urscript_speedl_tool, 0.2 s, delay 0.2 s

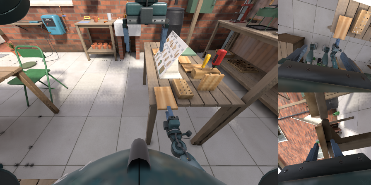R 175 498 357, -1 2 100, 1 100 -2, 40. L 20 134 373, 0 100 0, 100 0 0, 110. Base. Head 0 44. Camera 502, 0 69 72, 100 0 0

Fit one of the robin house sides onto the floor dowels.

speedl(in_tool([0.000, -0.002, 0.004, 0.04, 0.01, -0.05]), a=5) # right
rq_move(161) # right
speedl(in_tool([0.000, 0.000, 0.000, 0.00, 0.00, 0.00]), a=5) # left
rq_move(0) # left
set_base([0.000, 0.000, 0.00])
set_head([0.00, 0.00])
